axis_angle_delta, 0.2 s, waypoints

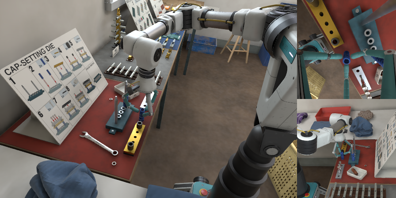R 450 -54 20, 0 0 -100, 56 -83 0, 27, tips 0 -20 167, 17 10 167, -17 10 167. Base. Camera 313 574 597, 15 -79 -60, -96 -25 9

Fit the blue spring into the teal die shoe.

position: 0.0 0.0 0.0; gripper: 1.9; thumb: 0.0 0.5 0.1; index: -0.4 -0.2 0.1; middle: 0.4 -0.2 0.1
base: 0.0 0.0 0.0
